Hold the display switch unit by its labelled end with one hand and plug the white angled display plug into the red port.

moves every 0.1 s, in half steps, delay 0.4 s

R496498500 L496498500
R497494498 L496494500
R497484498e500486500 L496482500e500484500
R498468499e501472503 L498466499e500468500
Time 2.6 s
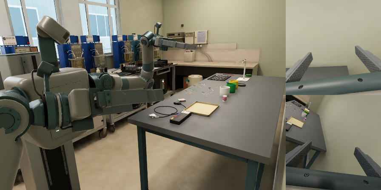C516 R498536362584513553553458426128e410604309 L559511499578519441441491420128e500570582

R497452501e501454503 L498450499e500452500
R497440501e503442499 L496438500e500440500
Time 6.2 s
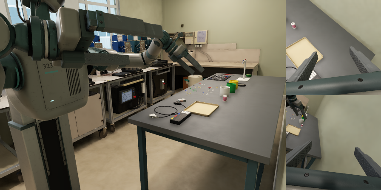C516 R498505362584513553553458426128e410573309 L572548508571571500525475406095e499533583

L451602509498466529500e529424473
L445602508498466529500e532430468
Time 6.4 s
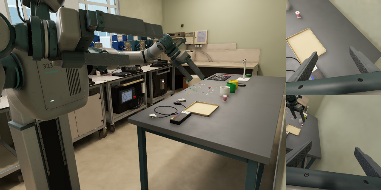C516 R498505362584513553553458426128e410573309 L571560510561579508540478411095e502525583

L441600507497466531500e535440463
L439596506497466531500e537452462
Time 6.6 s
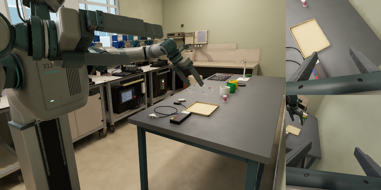C516 R498505362584513553553458426128e410573309 L569567510555583512548481414095e503521582

L442588505497470527500
L453570503498476522500
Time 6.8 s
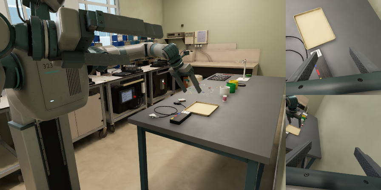C516 R498505362584513553553458426128e410573309 L565576511546587517558485420095e505515580

L466548502497484515500
L480524501499490509500
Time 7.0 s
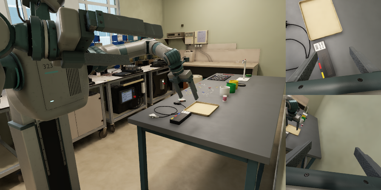C516 R498505362584513553553458426128e410573309 L559587512533592522570492429095e509507576

R496498500 L488510500
hold
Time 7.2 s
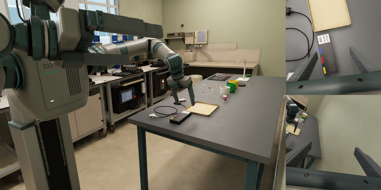C516 R498505362584513553553458426128e410573309 L554595513524594524576497435095e512505573

hold
hold
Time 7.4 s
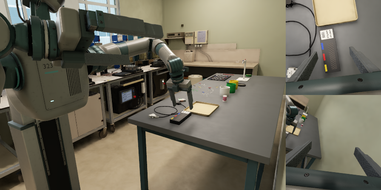C516 R498505362584513553553458426128e410573309 L552598513520595525578499438095e513504572

hold
hold
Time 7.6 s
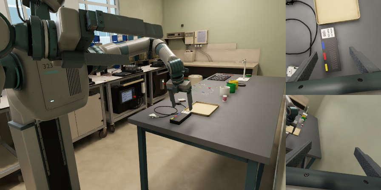C516 R498505362584513553553458426128e410573309 L552598513519595525579500438095e513504571

L497496501
L494494501
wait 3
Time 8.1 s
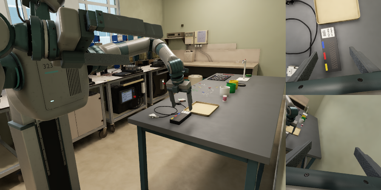C516 R498505362584513553553458426128e410573309 L552598513519595525579500438095e513504571

hold
L498510503
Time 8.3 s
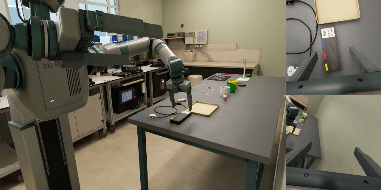C516 R498505362584513553553458426128e410573309 L552598513519595525579500438095e513504572

L497524508
L496544514
L495558518500498500500
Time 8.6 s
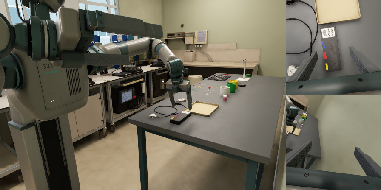C516 R498505362584513553553458426128e410573309 L552598513519595525579500438095e513504572

L495560518
L496554514
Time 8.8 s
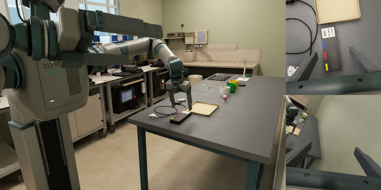C516 R498505362584513553553458426128e410573309 L552600513519595525579500438095e513505572

L497540508
L496528502
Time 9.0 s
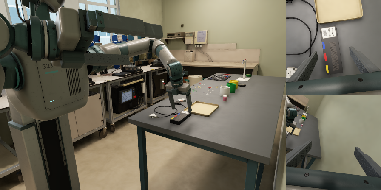C516 R498505362584513553553458426128e410573309 L552603514519595525579500438095e513505572

L497514501
hold
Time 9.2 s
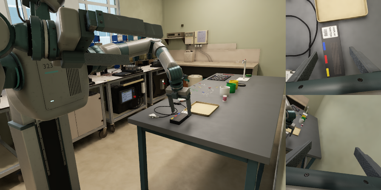C516 R498505362584513553553458426128e410573309 L551609516519595525579500439095e514506571

hold
hold
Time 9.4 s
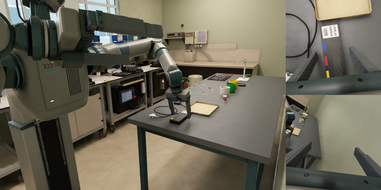C516 R498505362584513553553458426128e410573309 L551613517519595525579500439095e515507570

L497498501498500499460
L497498501500500500460
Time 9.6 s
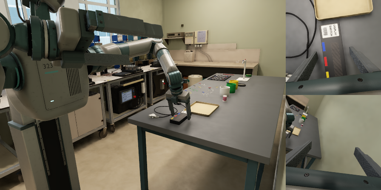C516 R498505362584513553553458426128e410573309 L551614517519595525579500439095e515507570

L497498501500500500460
hold
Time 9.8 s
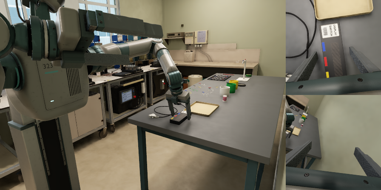C516 R498505362584513553553458426128e410573309 L551614517519595525579500439095e515507570

hold
L498496499500500500460
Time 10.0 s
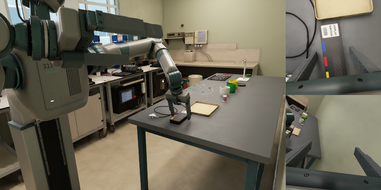C516 R498505362584513553553458426128e410573309 L551614517519595525579500439095e515507570

L498496499500500500490
L498496499500500500490
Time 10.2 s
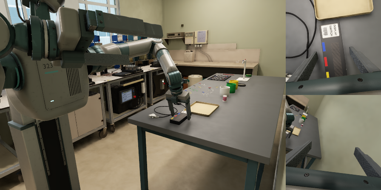C516 R498505362584513553553458426128e410573309 L551614517519595525579500439086e515507570

L497496501500500500490
hold
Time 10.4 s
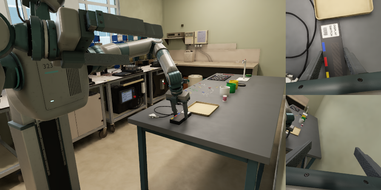C516 R498505362584513553553458426128e410573309 L551614517519595525579500439060e515507570

hold
hold
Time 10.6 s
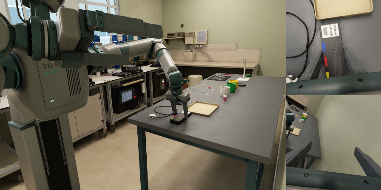C516 R498505362584513553553458426128e410573309 L551614517519595525579500439060e515507570

hold
L495478497500494500500e499500502
L493460493500486500500
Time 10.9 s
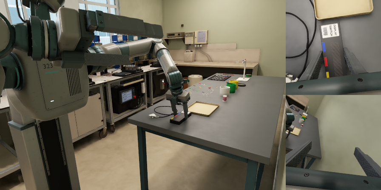C516 R498505362584513553553458426128e410573309 L551614517519595525579500439060e515507570

L489444491498474499500
L488440490501466498500
L488456490500458500500
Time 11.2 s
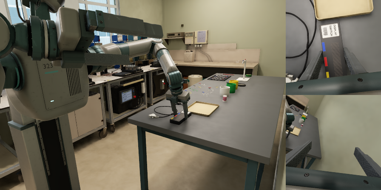C516 R498505362584513553553458426128e410573309 L551614517519595525579500439060e515507570

L489474491502454501500
L488490492500452500500
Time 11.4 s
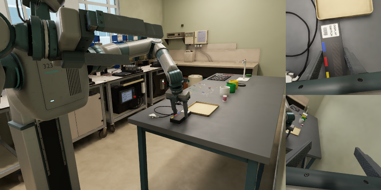C516 R498505362584513553553458426128e410573309 L551612517518595525581500442060e515507571

L488494492500454500500
L488494492500454500500
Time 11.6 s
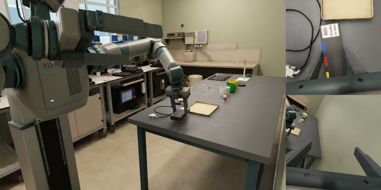C516 R498505362584513553553458426128e410573309 L550607516516595526587500450060e514506571

L488494492500454500500e519490474
L489494491500454500500e517492478
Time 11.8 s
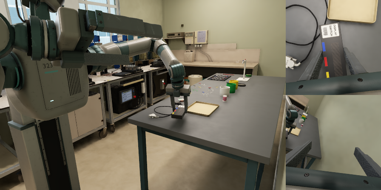C516 R498505362584513553553458426128e410573309 L549604515510595529594500466060e517502567

L488494490500454500500e516494479
L489494491500454500500e514496483
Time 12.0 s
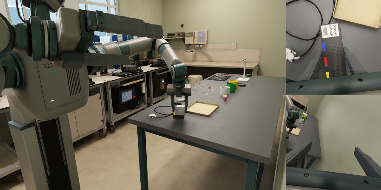C516 R498505362584513553553458426128e410573309 L549604514507595530597500476060e518501566

L489494491500454500500e513494480
L489496491500454500500e511492483
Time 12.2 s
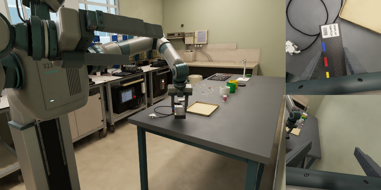C516 R498505362584513553553458426128e410573309 L548604514503595531600500490060e519500564

L490494489500454500500e510492485
L490494489501452498500e508498491
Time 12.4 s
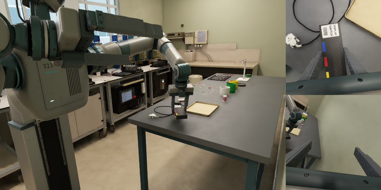C516 R498505362584513553553458426128e410573309 L547604513498595531600500505060e520500562

L489494488501452498500
L489494488500454500500
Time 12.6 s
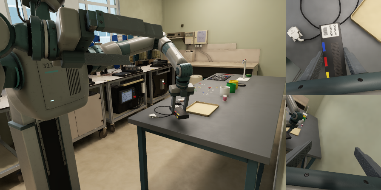C516 R498505362584513553553458426128e410573309 L546603512494595530598500519060e521500561

L489496491500454500500
L489496491500454500500
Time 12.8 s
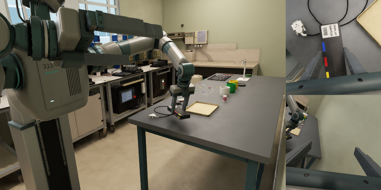C516 R498505362584513553553458426128e410573309 L545603511490595529595500533060e522499560

L489496491500452500500
L489496491500454500500
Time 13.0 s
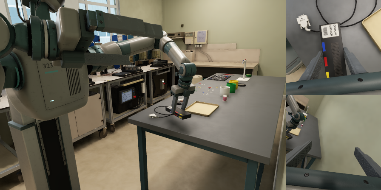C516 R498505362584513553553458426128e410573309 L545603510486595528589500546060e522499560

L489498491500454500500
L491498492500454500500
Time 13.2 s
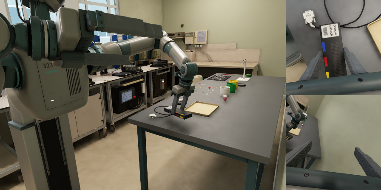C516 R498505362584513553553458426128e410573309 L544603509481595525579500561060e522499560

L491500492500452500500
L490500494500454500500
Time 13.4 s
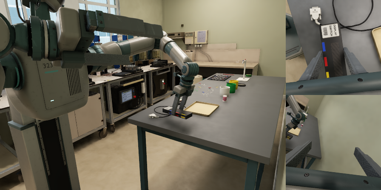C516 R498505362584513553553458426128e410573309 L543603508478595522569500572060e522500561

L490500494500454500500
L491500492498454499500e487520520
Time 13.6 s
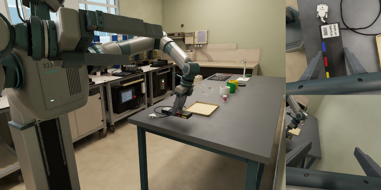C516 R498505362584513553553458426128e410573309 L542603507475595518558500581060e521500561

L491500492498452499500
L492500495500454500500
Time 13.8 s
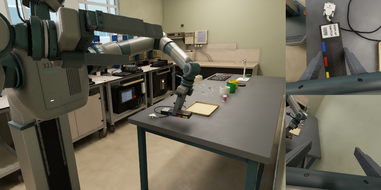C516 R498505362584513553553458426128e410573309 L542603507473595515549500587060e521500562

L492500495500454500500
L493500493500454500500
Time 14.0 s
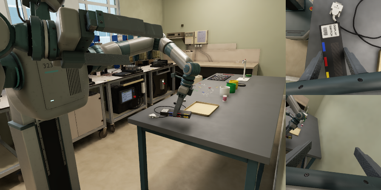C516 R498505362584513553553458426128e410573309 L541603506471595511536500593060e520501564

L491502492500452500500
L493502493500452500500
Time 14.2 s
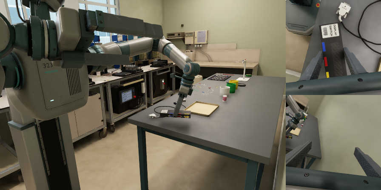C516 R498505362584513553553458426128e410573309 L540604506470595505518500598060e517504567

L493500493500454500500
L493500493500454500500
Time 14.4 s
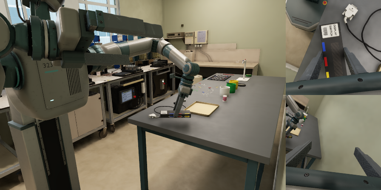C516 R498505362584513553553458426128e410573309 L540604505469595501504500600060e516506569

L493500493500454500500
L493502493500454500500
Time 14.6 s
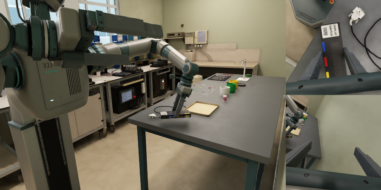C516 R498505362584513553553458426128e410573309 L540604505469595498493500600060e515507570

L494502494500454500500
L495514497500454500500
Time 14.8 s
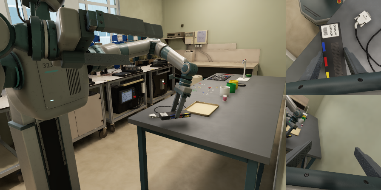C516 R498505362584513553553458426128e410573309 L539605504470595493479500598060e513509573

L495526497500454500500
L497532498500460500500
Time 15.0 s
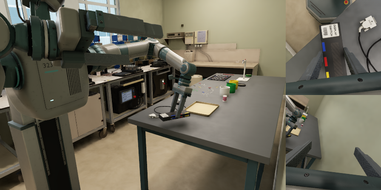C516 R498505362584513553553458426128e410573309 L539605504471595489465500594060e511511575

L497532498500468500500
L497528501
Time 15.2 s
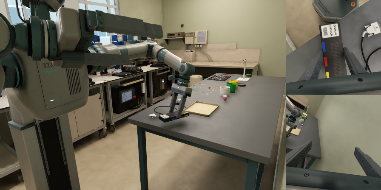C516 R498505362584513553553458426128e410573309 L538606503473595485452500588060e508514578

L497522501499492497500
hold
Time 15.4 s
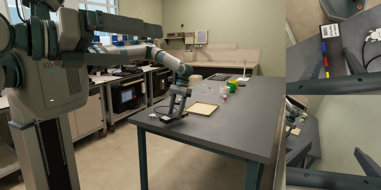C516 R498505362584513553553458426128e410573309 L538608503475595482440500580060e506518580

L496504500500498500500
hold
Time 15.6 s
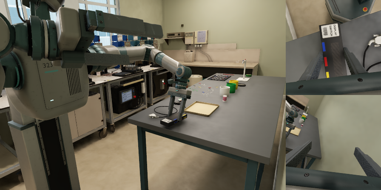C516 R498505362584513553553458426128e410573309 L538611503477595479432500573060e504520581

L497498501
hold
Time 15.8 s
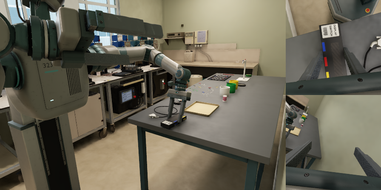C516 R498505362584513553553458426128e410573309 L538614503478595478429500571060e504520581

R497500501500500500467 L497500501500500500515
R500508512500500504500
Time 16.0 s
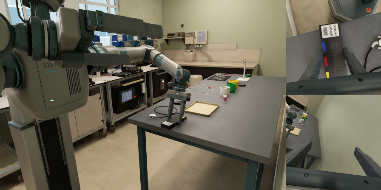C516 R498505362584513553553458426128e410573309 L538614503478595478429500571060e504521581

R503518525499500509500
R506534547496500517500
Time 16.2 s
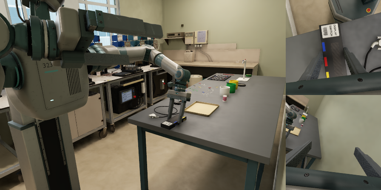C516 R498505362584513553553458426128e410573309 L538614503478595478429500570060e504520581

R510550566495500523500 L497494501
R513562580494500527500 L499478502
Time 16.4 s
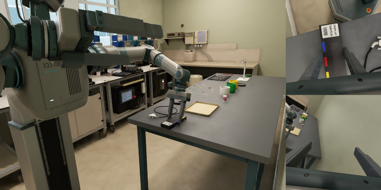C516 R498505362584513553553458426126e410573309 L538614503478595478429500570062e504520581

R514568590495500530500 L502458504
R514570592494500532500 L505426508
